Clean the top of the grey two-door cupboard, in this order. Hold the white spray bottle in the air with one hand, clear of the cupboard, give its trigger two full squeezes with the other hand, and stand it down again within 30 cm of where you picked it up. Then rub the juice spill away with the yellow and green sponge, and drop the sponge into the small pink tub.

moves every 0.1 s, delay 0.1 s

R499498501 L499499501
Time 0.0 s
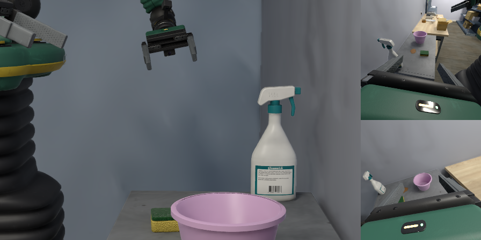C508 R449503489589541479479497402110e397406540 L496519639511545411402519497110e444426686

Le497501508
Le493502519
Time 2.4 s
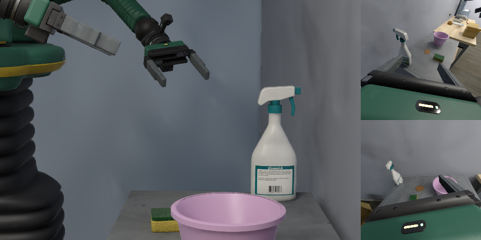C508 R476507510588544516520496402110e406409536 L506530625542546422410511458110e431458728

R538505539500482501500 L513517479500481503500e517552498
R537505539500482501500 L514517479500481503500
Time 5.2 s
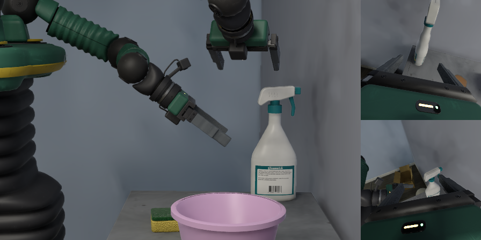C508 R539518572524550583596500472110e457444537 L529561591580560499498500400110e461514669

L509506501
L519514501500501500500
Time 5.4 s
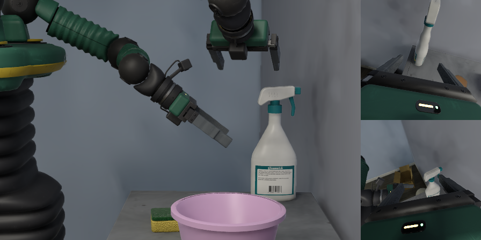C508 R539518572524550583596500472110e457444537 L531563591580560499498500400110e461515669

L528520502499502499478
L534525502499503499500
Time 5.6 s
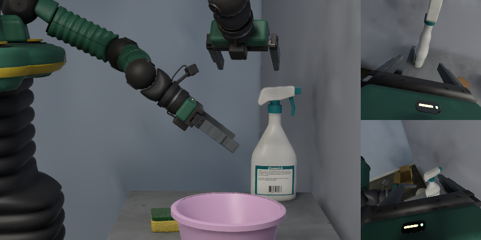C508 R539518572524550583596500472110e457444537 L535566591580560498498500400110e461515668

L536527501500503500500
L535526501500503500500e502495481
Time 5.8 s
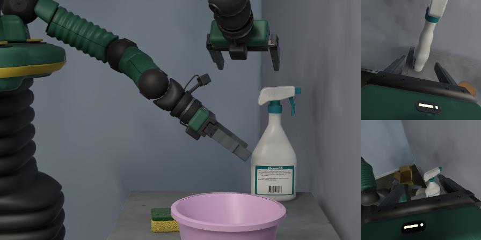C508 R539518572524550583596500472110e457444537 L543572591580560497496500400088e461515666

L532523501e502494479
L526518501e500497478
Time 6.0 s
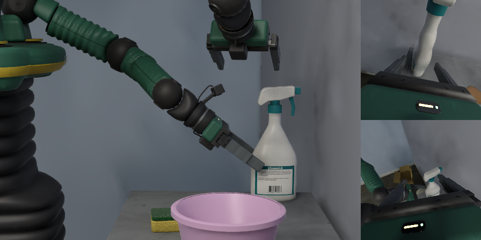C508 R539518572524550583596500472110e457444537 L552579591580560496494500400088e462514660

L520513500
L513508500
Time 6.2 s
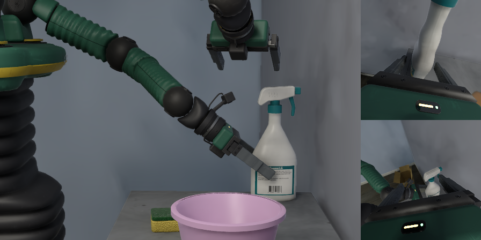C508 R539518572524550583596500472110e457444537 L556582591580560495494500400088e461514658

L507504500
hold
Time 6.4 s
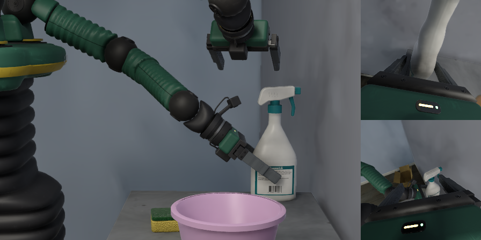C508 R539518572524550583596500472110e457444537 L559584591580560495494500400088e461514653

hold
hold
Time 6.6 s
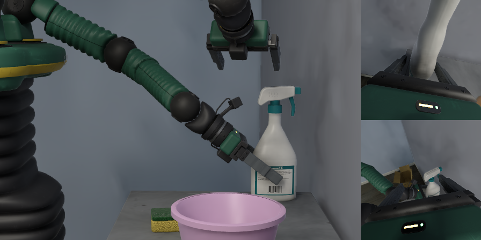C508 R539518572524550583596500472110e457444537 L559584591580560495494500400088e461514653

L499498502500500500460
L499498501500500500460
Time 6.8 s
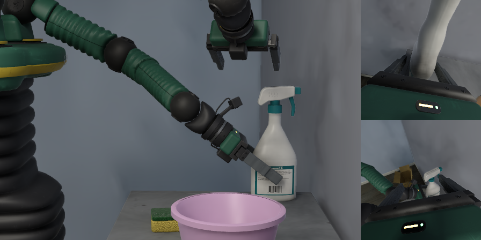C508 R539518572524550583596500472110e457444537 L559584591580560495494500400082e461514653

L499498501499500500462
hold
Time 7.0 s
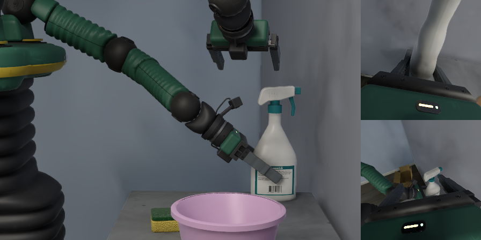C508 R539518572524550583596500472110e457444537 L559584591580560495494500400060e461514653

hold
hold
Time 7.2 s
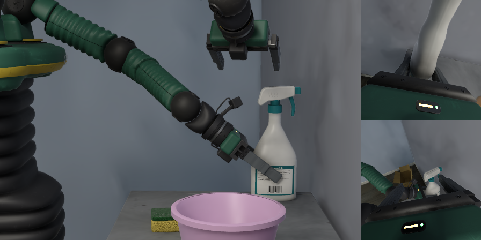C508 R539518572524550583596500472110e457444537 L559584591580560495494500400057e461514653

hold
hold
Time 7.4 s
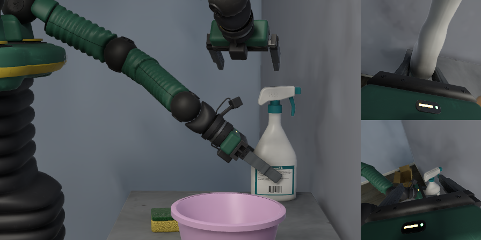C508 R539518572524550583596500472110e457444537 L559584591580560495494500400057e461514653

hold
hold
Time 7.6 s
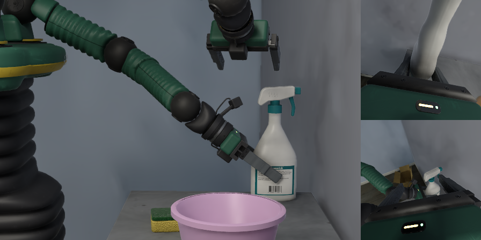C508 R539518572524550583596500472110e457444537 L559584591580560495494500400057e461514653

L498498501
hold
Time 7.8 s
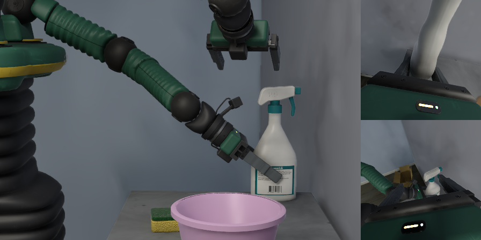C508 R539518572524550583596500472110e457444537 L559584591580560495494500400057e461514653

hold
L497494502500500500500
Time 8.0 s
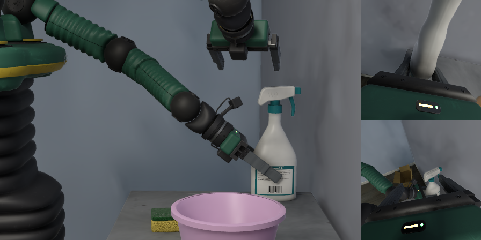C508 R539518572524550583596500472110e457444537 L559584591580560495494500400057e461514653

L496488502
L495478501500502500500
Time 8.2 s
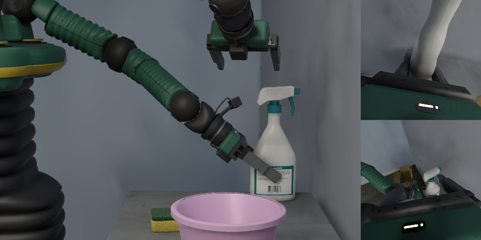C508 R539518572524550583596500472110e457444537 L558583591579561495494500400057e461514655

L491469500500504499500
L482463500500508499500
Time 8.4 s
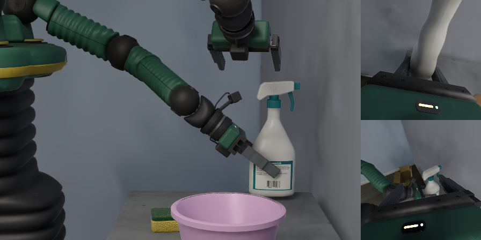C508 R539518572524550583596501472110e457444537 L557578591579561493491500400057e463512659

L475462500500512499500
L472468500500513499500
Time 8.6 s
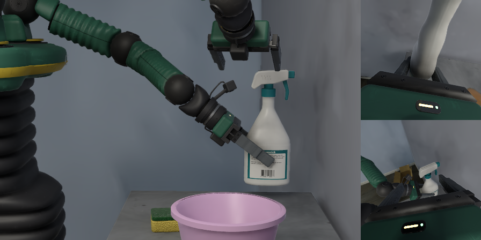C508 R539518572524550583596500472110e457444537 L554573590579560488485500401057e463510663

L473475499500513499500
L479482498500510500500
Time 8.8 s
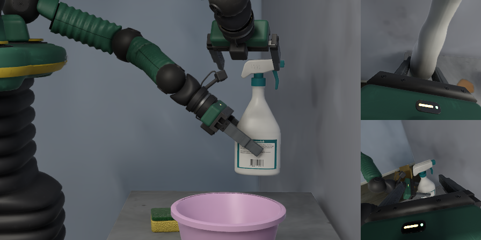C508 R539518573524550583596500472110e457444537 L546566590577560479473500404057e464507675

L487487499499506500500
L493492500
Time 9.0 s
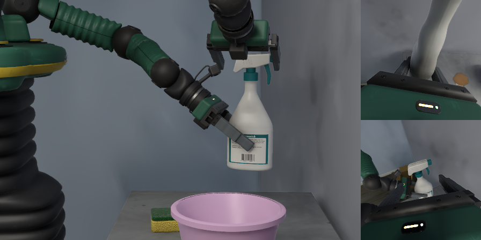C508 R539518573524550583596500472110e457444537 L544565590576561475469500405057e464506678

L496494500500501499500
hold
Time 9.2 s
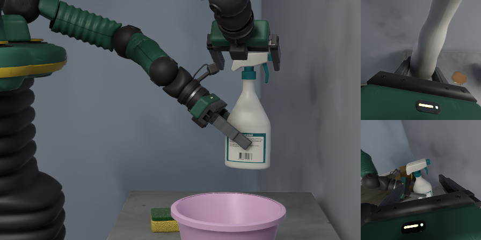C508 R539518572524550583596500472110e457444536 L543564590575561475468500405057e464506679

hold
hold
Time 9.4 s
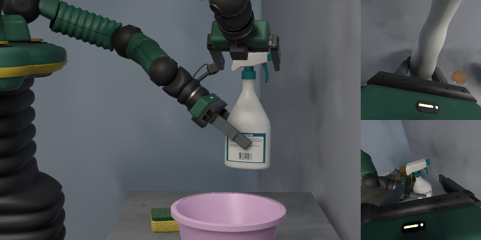C508 R539518572524550583596500472110e457444536 L543564590575561475468500405057e464506679

hold
hold
